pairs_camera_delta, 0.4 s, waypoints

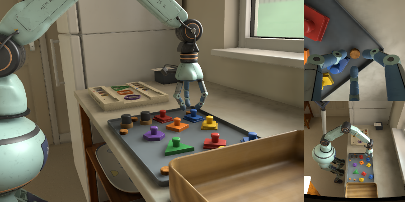R 130 14 1015, 4 97 25, 82 -18 54, 38, tips 0 -27 147, 23 14 146, -23 13 147. Base. Camera 321, -5 -96 -26

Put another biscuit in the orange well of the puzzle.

position x=+1 y=+23 z=+6 rotation rx=+0.0 ry=-0.2 rz=+0.0 grip=-14 thumb thumb_x=+0 thumb_y=+10 thumb_z=+0 index index_x=-6 index_y=-4 index_z=+0 middle middle_x=+7 middle_y=-4 middle_z=+0 | base forward=+0 left=+0 turn_left=+0.0
